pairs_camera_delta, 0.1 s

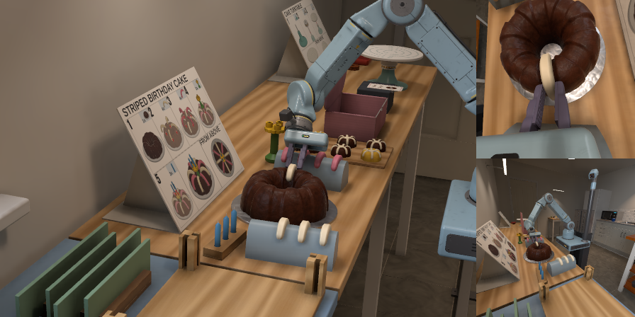R 129 14 1921, -22 88 -42, -96 -12 24, 17. Base. Camera 753, 4 -94 -35

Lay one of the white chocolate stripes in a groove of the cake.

position x=+0 y=+0 z=+0 rotation rx=+0.6 ry=+0.4 rz=+0.5 grip=+15 | base forward=+0 left=+0 turn_left=+0.0
